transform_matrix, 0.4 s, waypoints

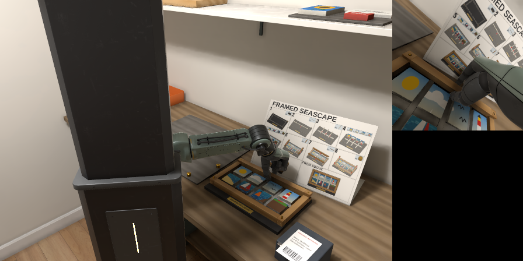R 187 -481 47, -1 -3 -100, 64 -77 2, 8, tips 20 38 149, 21 75 150, 8 54 75, -13 52 67. Base. Camera -776 -137 782, 88 -5 -47, -7 -100 -3
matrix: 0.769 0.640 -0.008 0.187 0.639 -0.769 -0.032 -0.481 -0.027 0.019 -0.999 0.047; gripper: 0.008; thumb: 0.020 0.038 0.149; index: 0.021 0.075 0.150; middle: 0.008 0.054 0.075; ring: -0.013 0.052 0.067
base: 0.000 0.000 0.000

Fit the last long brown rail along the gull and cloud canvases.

matrix: 0.769 0.639 -0.008 0.187 0.639 -0.769 -0.033 -0.481 -0.027 0.020 -0.999 0.049; gripper: 0.011; thumb: 0.020 0.035 0.149; index: 0.021 0.078 0.151
